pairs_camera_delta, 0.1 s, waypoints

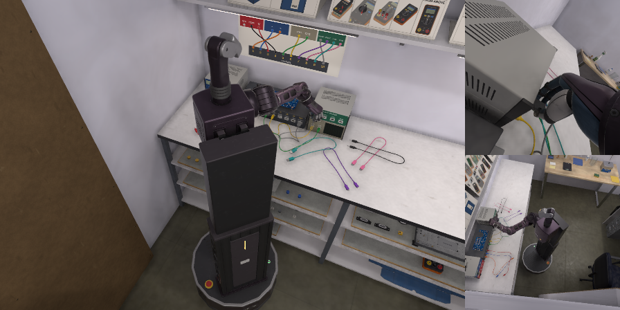R 441 -201 1729, 8 61 79, 88 32 -34, 14, tips 9 26 104, 22 51 106, 4 54 107, -11 44 102, -23 44 92. Base. Camera 2125, -3 -65 -76

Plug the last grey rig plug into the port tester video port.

position x=-8 y=+9 z=-10 rotation rx=+0.0 ry=-0.2 rz=+0.0 grip=-13 thumb thumb_x=+6 thumb_y=+29 thumb_z=-12 index index_x=-5 index_y=-18 index_z=-7 middle middle_x=+0 middle_y=-13 middle_z=-6 ring ring_x=+0 ring_y=-3 ring_z=-1 little little_x=+0 little_y=+1 little_z=+0 | base forward=+0 left=+0 turn_left=+0.0
